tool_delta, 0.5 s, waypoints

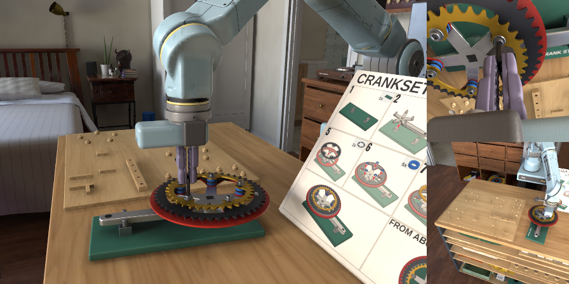R -37 213 529, 0 100 -2, -95 -1 -30, 4. Base. Camera 1156, 0 29 96, 100 -1 0

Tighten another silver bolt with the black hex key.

R505496499498499613496 B500500500
